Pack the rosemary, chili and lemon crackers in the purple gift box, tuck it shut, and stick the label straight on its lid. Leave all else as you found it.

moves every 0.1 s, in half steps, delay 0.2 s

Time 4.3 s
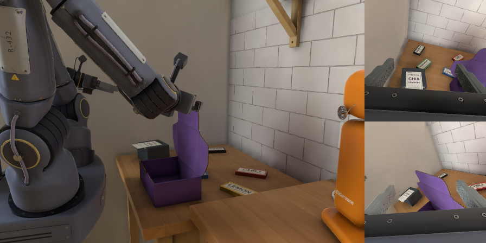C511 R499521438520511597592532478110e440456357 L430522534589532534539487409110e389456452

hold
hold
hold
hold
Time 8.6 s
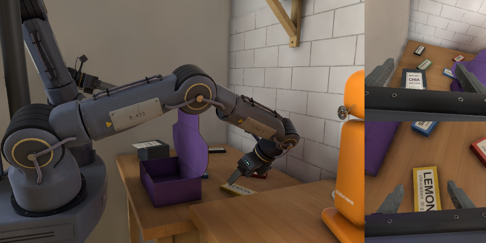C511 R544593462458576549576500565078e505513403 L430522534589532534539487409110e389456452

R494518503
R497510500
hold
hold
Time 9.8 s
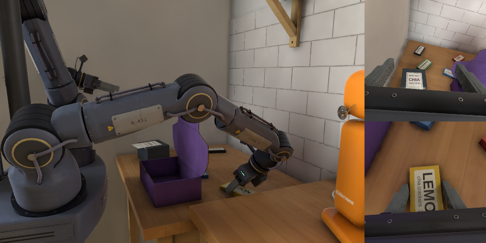C511 R542600464458576549575500566054e505517404 L430522534589532534539487409110e389456452

R499494499500500500495
R499476499
R499456499
R497446500
R497450500
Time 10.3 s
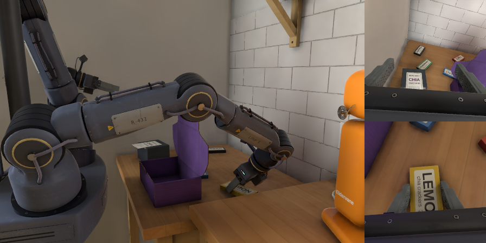C511 R542597464458577549576500565053e505514404 L430522534589532534539487409110e389456452

R499468499
hold
R497498500
hold
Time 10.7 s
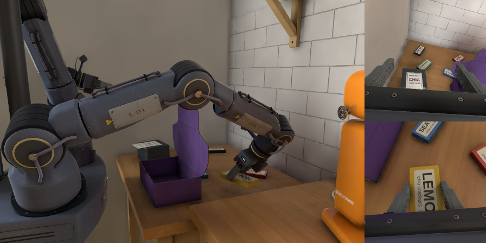C511 R542589464458577548576500566053e504510403 L430521534589532534539487409110e389456452

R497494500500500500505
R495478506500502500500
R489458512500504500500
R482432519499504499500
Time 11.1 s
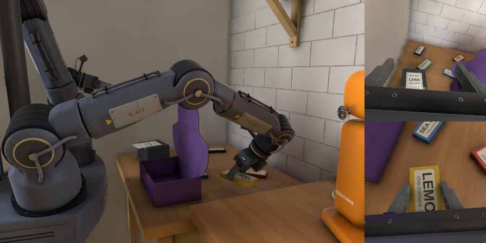C511 R542588464458576549576500565053e504510403 L430522534589532534539487409110e389456452

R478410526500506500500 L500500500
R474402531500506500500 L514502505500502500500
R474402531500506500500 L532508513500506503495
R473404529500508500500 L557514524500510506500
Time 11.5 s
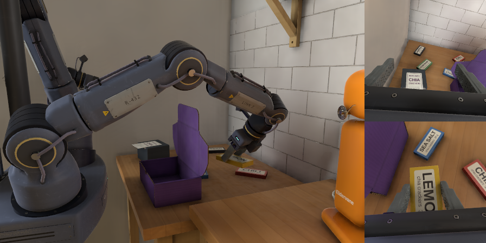C511 R538572469460577550578500562053e499499403 L431522534589532534539488409110e389456452

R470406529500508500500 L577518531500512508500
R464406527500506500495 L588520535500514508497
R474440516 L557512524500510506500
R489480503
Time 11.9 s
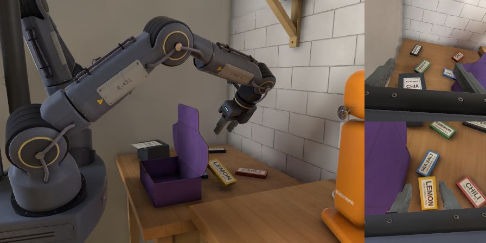C511 R532551476463577552582500558048e492486403 L445525540589537526532489406102e386454463

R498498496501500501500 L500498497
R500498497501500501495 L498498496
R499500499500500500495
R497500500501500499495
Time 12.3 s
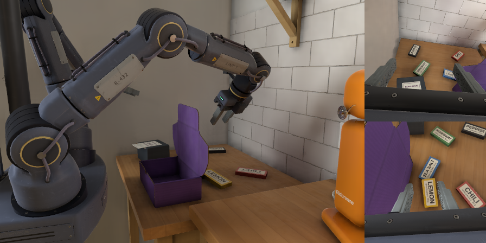C511 R530546477463577553582500557040e488482403 L450526542589538524529490405102e384452471

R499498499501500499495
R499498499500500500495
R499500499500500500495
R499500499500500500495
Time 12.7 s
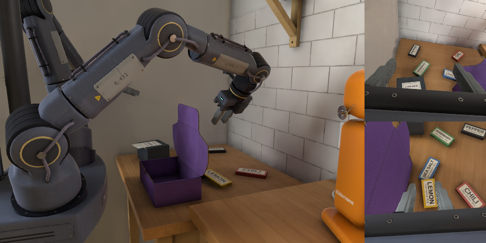C511 R530546477463577553582500557030e488482403 L450526542589538524529490405102e384452471

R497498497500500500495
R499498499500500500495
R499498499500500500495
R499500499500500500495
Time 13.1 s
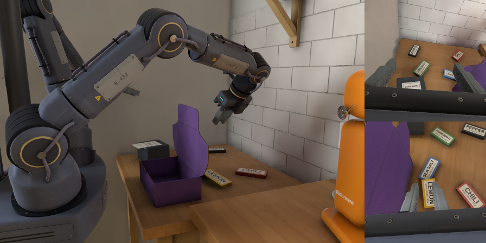C511 R530546477463577553582500557020e489482403 L450526542589538524529490405102e384452471

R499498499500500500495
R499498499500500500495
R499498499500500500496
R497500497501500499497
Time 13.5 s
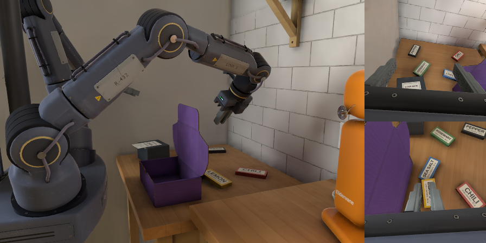C511 R530546477463577553582500557010e489482403 L450526542589538524529490405102e384452471

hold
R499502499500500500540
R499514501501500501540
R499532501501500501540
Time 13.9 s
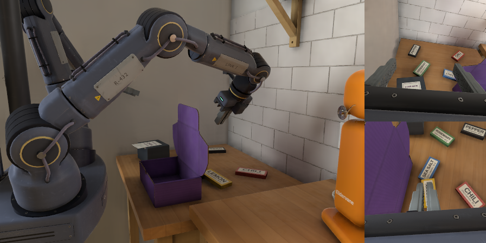C511 R530546477464577553582499557005e488482403 L450526542589538524529490405102e384452471

R500556500503498503540
R501574501506498503540
R500584503507498504540
R500586503506498503533
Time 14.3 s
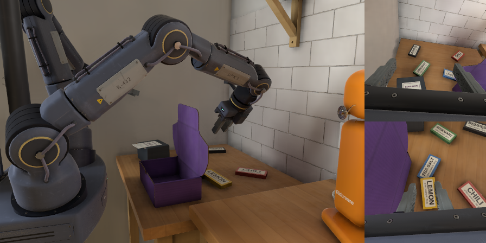C511 R530556478462575554581500558039e491485403 L450526542589538524529490405102e384452471

R500586503506498503500
R500576503504498504500
R500556500503498503500
R500530500503500500500
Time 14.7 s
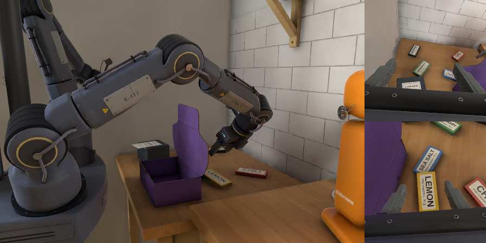C511 R530575479459571557581500559075e497496405 L450526542589538524529490405102e384452471

R499512499
hold
hold
hold
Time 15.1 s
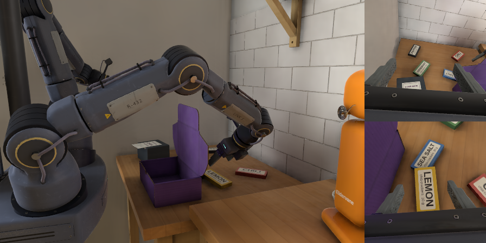C511 R531581479458570557580500559078e500502405 L450526542589538524529490405102e384452471

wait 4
R493524504
R488550513
R485562516501498501500
R486562515
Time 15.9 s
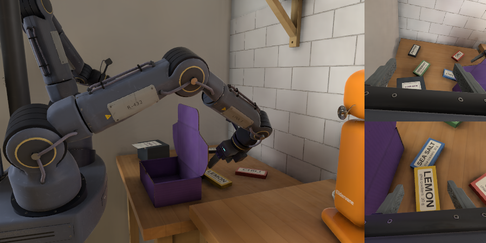C511 R530585480458570557580500560078e500503406 L450526542589538524529490405102e384452471

R490548510
R493532507
R496514502
R497506500
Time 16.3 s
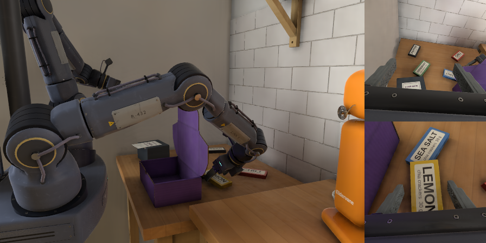C511 R528597483457570557580500560078e503511409 L450526542589538524529490405102e384452471

hold
R499498499500500500472
hold
hold
hold
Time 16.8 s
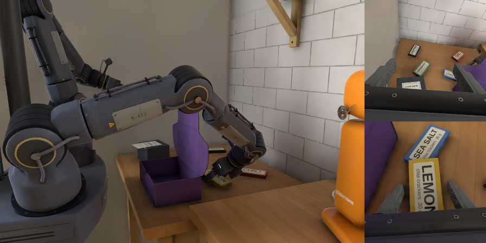C511 R527599483457570557580500560078e503513409 L450526542589538524529490405102e384452471

hold
hold
R499494499499500499500
R499476499496500496495
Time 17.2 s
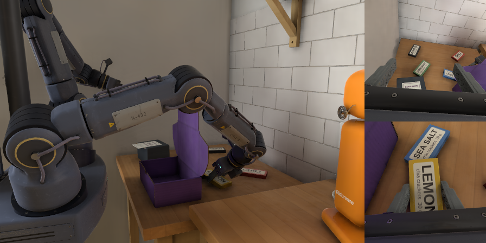C511 R527599483457570557580500560054e503513409 L450526542589538524529490405102e384452471

R500456497491500492500
R500452494484500488500
R500456494483500486500
R500474497488500492500
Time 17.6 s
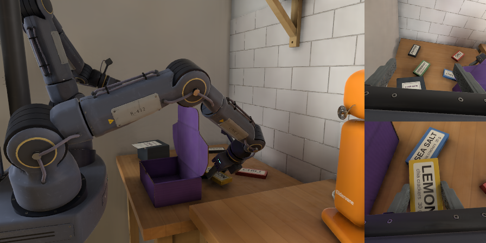C511 R528594483459573555580499560053e501507410 L450526542589538524529490405102e384452471

hold
hold
hold
R499476499 L497498497500500500497
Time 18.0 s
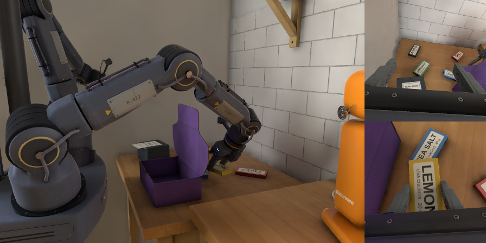C511 R528588483464580548580500560053e497500413 L450526542589538524529490405102e384452471

R499450501500502500500
R500422503500504500500
R500404506500506500500
R499394504500506500500
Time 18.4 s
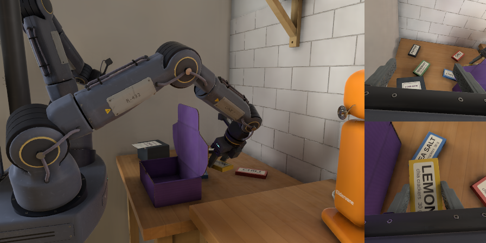C511 R528581483464580549581500559053e495495411 L450526542589538524529490405102e384452471

R497394503500506500500
R493396502500506500500
R487396499500506500500 L501500499
R477398492500506500500 L516502501501502501500
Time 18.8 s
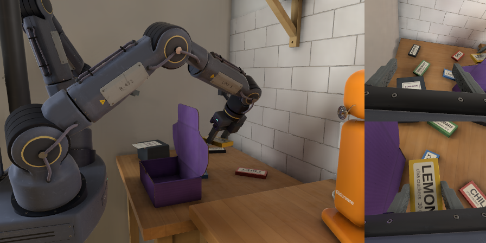C511 R528561484467580550583500556053e490486410 L450526542589538524529490405099e384452471

R468402487500504500500 L534506502500506503497
R458408480500504500500 L562514504500510506500
R447414475500506500500 L587520507500514508500
R434426468500506500500 L599522508500516508497
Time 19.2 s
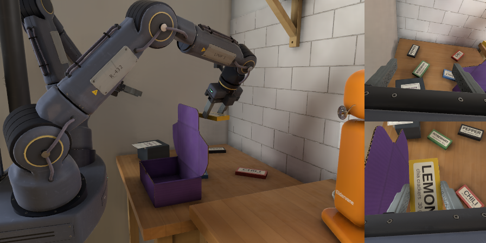C511 R524539483469580551586500552053e482475405 L454527542589539522527490404099e384452474

R422446463501506501500 L598522507500516508495
R411466458501506501500 L602524502502518510496
R409492456499506501500 L599526499502518510496
R414520458499504501500 L599528497502516510500
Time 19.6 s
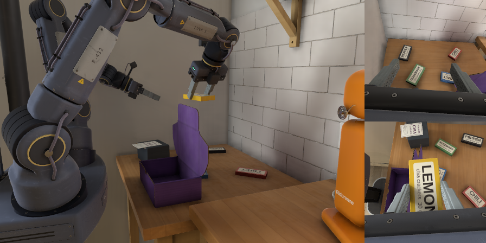C511 R507522476472580554588499547053e464460391 L479533544588546509515492401089e389453500

R418544462500504500500 L599532494502514510497
R431566471500506500500 L599534488503514508500
R447582481500506500500 L594536484503516508497
R464592491500506500500 L591540479503516508500
